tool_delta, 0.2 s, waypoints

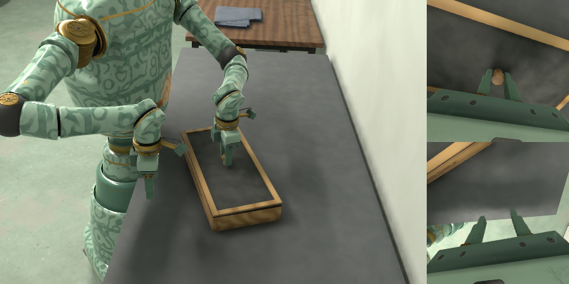R -144 756 890, 0 100 0, 6 0 -100, 53. L 59 814 1098, 2 100 1, 31 1 -95, 25. Base. Camera 897, 1 57 82, 100 -2 0

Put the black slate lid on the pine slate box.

R500500500 L500499503500497500475 B500500500
